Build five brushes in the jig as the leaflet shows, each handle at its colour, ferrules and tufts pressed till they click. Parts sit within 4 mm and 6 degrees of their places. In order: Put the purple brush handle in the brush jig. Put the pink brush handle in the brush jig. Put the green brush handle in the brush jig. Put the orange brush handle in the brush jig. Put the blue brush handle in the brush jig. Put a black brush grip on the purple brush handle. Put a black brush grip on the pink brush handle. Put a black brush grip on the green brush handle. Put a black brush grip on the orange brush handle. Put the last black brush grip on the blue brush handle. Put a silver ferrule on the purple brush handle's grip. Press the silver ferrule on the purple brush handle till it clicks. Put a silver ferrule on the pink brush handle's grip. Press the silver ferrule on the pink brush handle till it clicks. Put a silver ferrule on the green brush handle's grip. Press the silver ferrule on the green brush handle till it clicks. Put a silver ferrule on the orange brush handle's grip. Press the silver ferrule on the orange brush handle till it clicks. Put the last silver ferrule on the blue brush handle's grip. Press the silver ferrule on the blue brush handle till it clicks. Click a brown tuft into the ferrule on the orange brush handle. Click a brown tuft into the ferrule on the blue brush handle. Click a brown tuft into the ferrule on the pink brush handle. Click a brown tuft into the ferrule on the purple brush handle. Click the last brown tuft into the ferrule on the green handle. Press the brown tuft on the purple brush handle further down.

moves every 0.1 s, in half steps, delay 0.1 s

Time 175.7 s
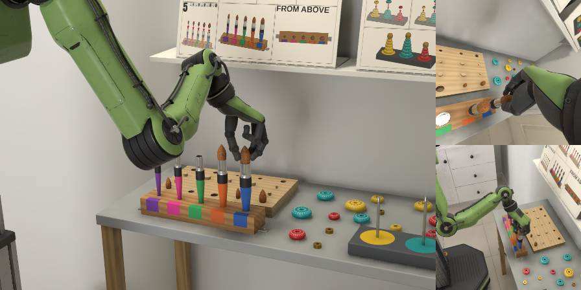C519 R511634633498599484593507535015t515531624i523561625m506562625r490543556e468602562

R500520498500498502500t501519493i499491497m500492497
Rt502522492i499490496m500491497
R501510496498500502500t502521493
R501502496
Ri498491497
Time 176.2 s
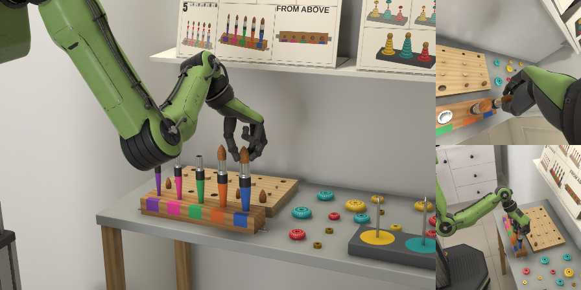C519 R510635633498599485593507537015t515531624i524560625m506562624r490543556e467602562

R500502498500500500500
hold
R500504500
hold
hold
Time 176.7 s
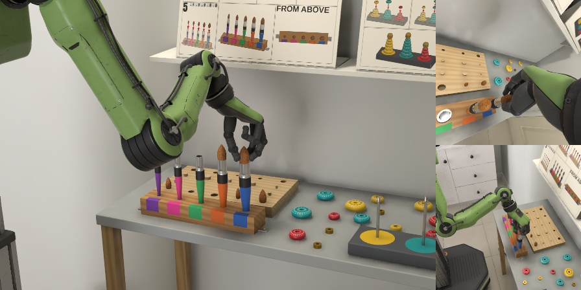C519 R510635633499599484593507537015t515532624i524561625m506563625r490543556e468602562

R500502500t502516495i498492497m500493497
Rt500505498i499497499m500497499
Rt500499500i500501500m500501500
Rt500498500i500502500m500502500
R500500500t500497500i500504500m500504500
R500498500t500496500i500504500m500504500
R500486500500506500500t500495500i500506500m500505500r500498504
R500474500500512502500r500497506
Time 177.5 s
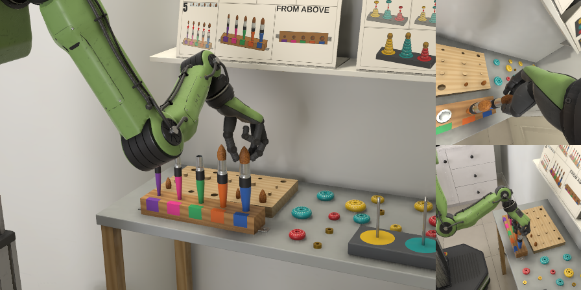C519 R510635633498599484593507537023t514528624i524565625m506566625r490543556e468602562

R497458504500512500500r500498508
R492448511t501504501i500497501m500496501r500499507
R485456524500492500500t501505500i499499500m500498500r500500504
R475472535500478502500t501502500i500498500m500498500r500500502
R468484544500470502500t500506499i500497499m500497499
